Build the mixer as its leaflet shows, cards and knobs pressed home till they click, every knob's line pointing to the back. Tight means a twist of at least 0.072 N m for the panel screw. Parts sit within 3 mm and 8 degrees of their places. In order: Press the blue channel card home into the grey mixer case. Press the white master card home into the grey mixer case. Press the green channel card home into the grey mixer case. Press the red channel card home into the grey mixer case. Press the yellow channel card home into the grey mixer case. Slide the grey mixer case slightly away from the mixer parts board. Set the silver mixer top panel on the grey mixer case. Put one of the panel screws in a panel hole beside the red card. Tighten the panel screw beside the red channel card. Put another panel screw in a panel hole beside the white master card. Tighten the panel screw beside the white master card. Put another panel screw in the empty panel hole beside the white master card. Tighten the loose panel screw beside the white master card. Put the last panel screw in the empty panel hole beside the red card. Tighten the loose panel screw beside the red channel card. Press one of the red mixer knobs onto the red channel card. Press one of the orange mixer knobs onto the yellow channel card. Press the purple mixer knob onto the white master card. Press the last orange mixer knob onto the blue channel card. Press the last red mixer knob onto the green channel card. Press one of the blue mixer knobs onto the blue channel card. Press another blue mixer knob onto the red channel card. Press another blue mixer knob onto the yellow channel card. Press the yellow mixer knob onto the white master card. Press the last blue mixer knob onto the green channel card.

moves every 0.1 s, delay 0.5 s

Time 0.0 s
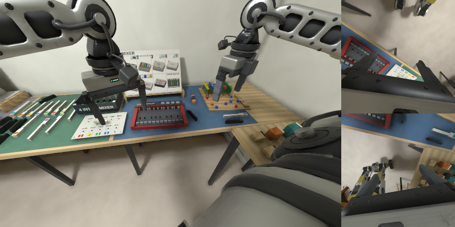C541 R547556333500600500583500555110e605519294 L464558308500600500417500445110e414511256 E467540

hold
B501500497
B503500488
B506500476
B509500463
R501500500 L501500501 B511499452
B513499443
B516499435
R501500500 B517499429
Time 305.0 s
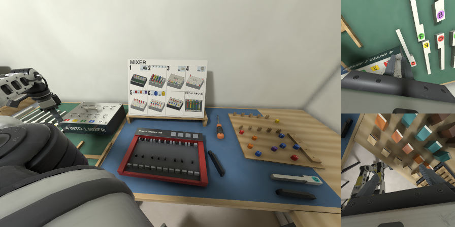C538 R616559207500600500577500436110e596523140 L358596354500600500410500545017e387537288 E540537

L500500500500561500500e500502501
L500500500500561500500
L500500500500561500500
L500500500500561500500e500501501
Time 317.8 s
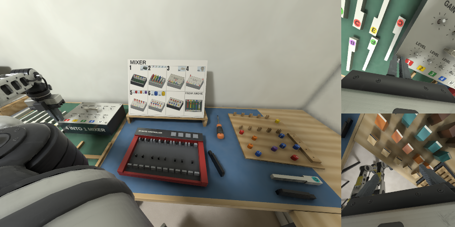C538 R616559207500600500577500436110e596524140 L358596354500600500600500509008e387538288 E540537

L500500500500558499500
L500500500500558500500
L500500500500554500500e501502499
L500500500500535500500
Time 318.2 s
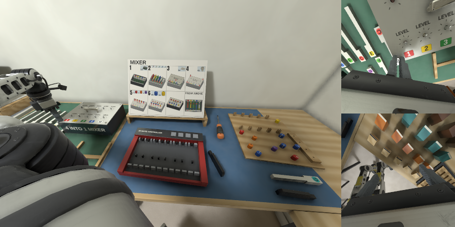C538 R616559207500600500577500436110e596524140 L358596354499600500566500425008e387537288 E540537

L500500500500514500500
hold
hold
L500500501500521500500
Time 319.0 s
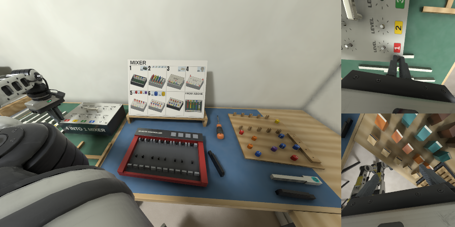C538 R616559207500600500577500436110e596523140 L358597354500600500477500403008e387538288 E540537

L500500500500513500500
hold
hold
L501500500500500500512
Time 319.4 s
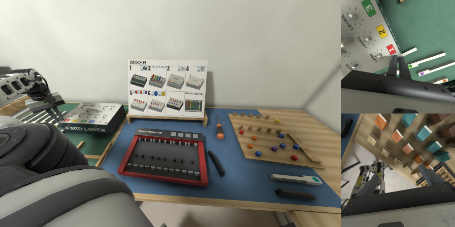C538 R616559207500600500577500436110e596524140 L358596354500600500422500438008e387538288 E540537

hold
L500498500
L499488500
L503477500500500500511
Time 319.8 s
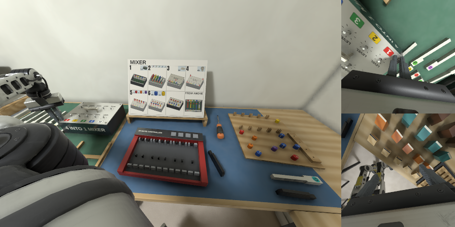C538 R616559207500600500577500436110e596524140 L358596354500600500415500447008e387537288 E540537

L521477497500501500500e494497487
L542483494500503500500e493501479
L557491493500504500500e493502478
L564497492500504500500e496502483
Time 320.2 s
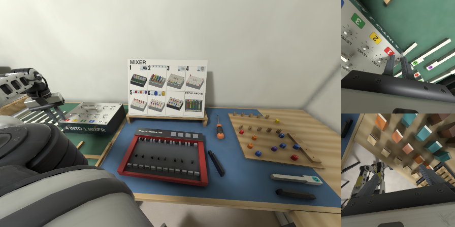C538 R616559207500600500577500436110e596524140 L358594354500600500415500447020e387537288 E540537

L567500491500505499500e497501490
L568500491499505499500e499500496
L567501491499504499500e501501504
L568501491500505499500e503501510
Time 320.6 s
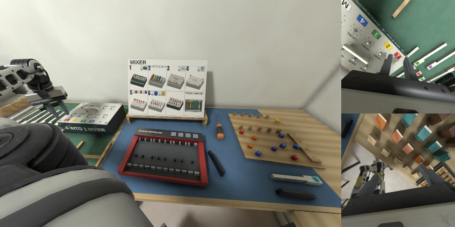C538 R616559207500600500577500436110e596524140 L370587352500600500413500450031e385536283 E540537

L568501491500505499500e504500515
L568500492499505499500e507500523
L568500492499505499500e510500529
L568500491500505499500e513500533
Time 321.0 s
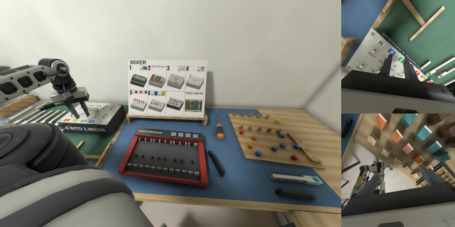C538 R616559207500600500577500436110e596524140 L401586348499600500410500456031e384537279 E540537

L567500491500505500500
L566500492500504500500
L566500492500504499500
L566501491500505499500
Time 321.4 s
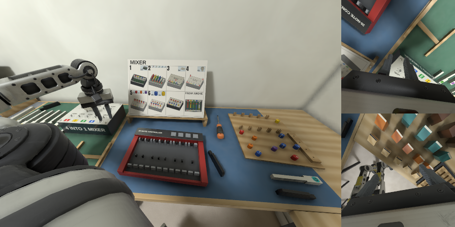C538 R616559207500600500577500436110e596524140 L430587345500600500407500463031e387537288 E540537

L566500491499505499500
L566500492500505499500
L563500492500504500500e550498539
Re498495499 L557500492500504500500e549496531
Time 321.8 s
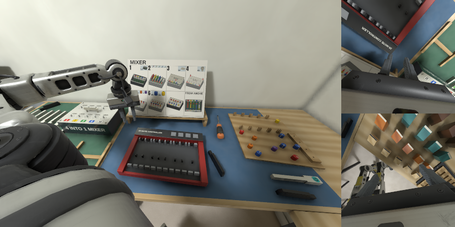C538 R616559207500600500577500436110e596524140 L459586341500600500405500469031e396536305 E540537

L544500494500503499500
L529500496500502499500
L515499498
hold
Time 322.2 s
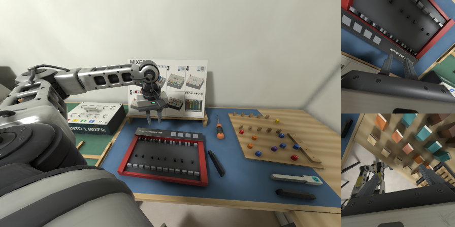C538 R616559207500600500577500436110e596523140 L486587338500600500403500476031e416536324 E540537

hold
hold
hold
B500500499
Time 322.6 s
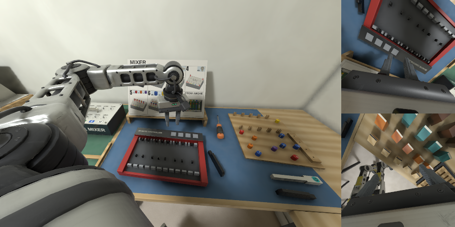C538 R616559207500600500577500436110e595522140 L500587336500600500402500479031e428535330 E540537

B500500494
B501500484
B501500472
R500500499 L501500500 B502500460
L501500500 B502500450
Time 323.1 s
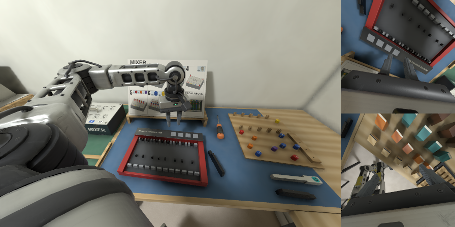C538 R616559207500600500577500436110e596522140 L500587336500600500402500479031e428535330 E540537

R500500499 B503500441
L501500500500501500500 B503500434
B503500428
B503500424
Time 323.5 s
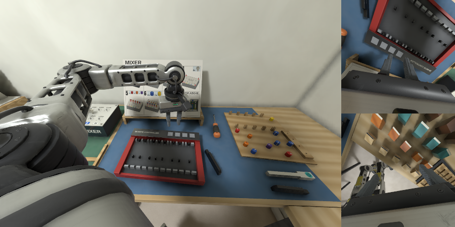C538 R616559207500600500577500436110e596522140 L500587336500600500402500479031e428535330 E540537

R500500499 B504499421
B504499420
B503500422
L500500500 B503500425
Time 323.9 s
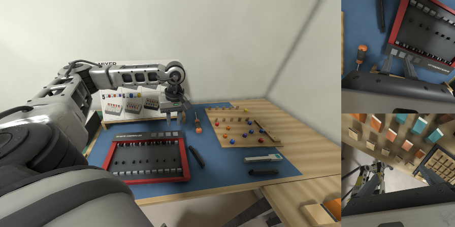C538 R616559206500600500577500436110e595522140 L501587336500600500402500480031e429535330 E540537

B503500430
B503500436
B503500444
L499500500 B502500453
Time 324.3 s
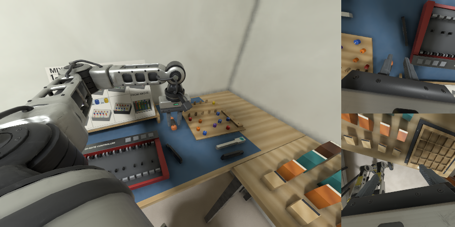C538 R616559206500600500577500436110e595522139 L501587336500600500402500480031e429535330 E540537

R500500501 B501500463
L499500500 B501500474
B501500486
R500500501 L499500500500499500500
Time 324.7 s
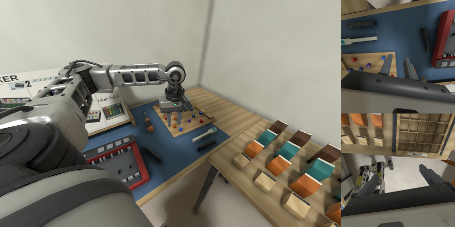C538 R616559206500600500577500436110e593522138 L501587336500600500402500480031e431535331 E540537

L499500500
hold
hold
hold
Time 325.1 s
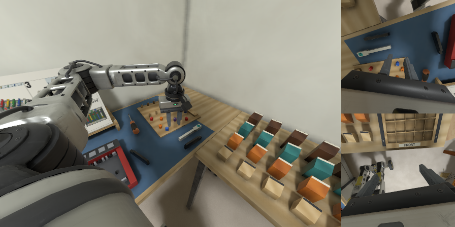C538 R616559207500600500577500436110e595522140 L500587336500600500402500480031e429535330 E540537

L505500512500490500500
L511500526500479500500
L518500540500468500500
L522500549500460500500
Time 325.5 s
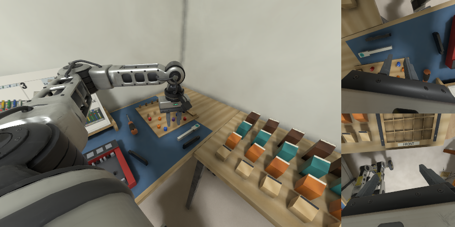C538 R616559207500600500577500436110e595522140 L500587336500600500402500479031e428535330 E540537

L524500554500456500500
L524501555501455500500
L523502554501457500500
L521506549501461500500
